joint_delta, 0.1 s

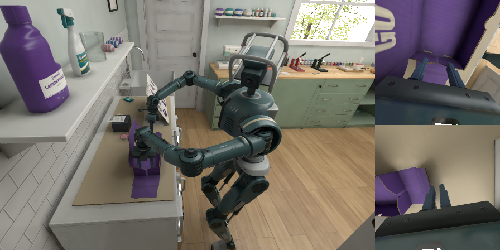R joints 97 44 -115 82 105 -60 34, 546 -241 917, 10 20 -97, -1 -98 -20, 12. L joints 86 22 -93 73 87 -84 -39, 547 105 935, 1 -1 -100, -100 1 -1, 49. Torso joints 421. Base. Camera 415 829 1671, -9 -83 -55, -100 8 4

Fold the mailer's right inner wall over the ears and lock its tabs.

R481501528494538512479501 L491501495501498507500501 T499 B500500500
